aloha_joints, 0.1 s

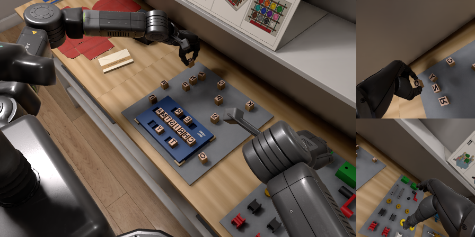R joints 132 59 -111 128 -103 74 -109, 434 -210 1032, 0 0 -100, 100 0 0, 96, tips 15 -12 123, 21 106 124, 4 106 125, -13 107 122, -28 104 102. L joints 98 53 -106 86 65 -49 49, 609 326 866, 0 1 -100, -100 -5 0, 8, tips 15 -29 124, 15 -62 125, 7 -44 65, -10 -41 58, -22 -41 52. Torso joints 249. Base. Camera 115 -338 1612, 32 52 -79, 77 -63 -11
[1.705, 0.930, -1.856, 1.506, 1.131, -0.848, 0.851, 0.09, 0.015, -0.029, 0.124, 0.015, -0.062, 0.125, 0.007, -0.044, 0.065, -0.010, -0.041, 0.058, -0.022, -0.041, 0.052, 2.296, 1.023, -1.939, 2.236, -1.802, 1.284, -1.896, 1.00, 0.015, -0.012, 0.123, 0.021, 0.106, 0.124, 0.004, 0.106, 0.125, -0.013, 0.107, 0.122, -0.028, 0.104, 0.102, 0.249, 0.000, 0.000, 0.000]

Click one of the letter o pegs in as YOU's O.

[1.703, 1.023, -1.845, 1.555, 1.452, -0.713, 0.252, 0.00, 0.015, -0.038, 0.122, 0.016, -0.054, 0.123, 0.007, -0.045, 0.064, -0.010, -0.042, 0.056, -0.021, -0.041, 0.051, 2.295, 1.022, -1.940, 2.234, -1.803, 1.284, -1.896, 1.00, 0.015, -0.012, 0.123, 0.021, 0.106, 0.124, 0.004, 0.106, 0.125, -0.013, 0.107, 0.122, -0.028, 0.104, 0.102, 0.250, 0.000, 0.000, 0.000]
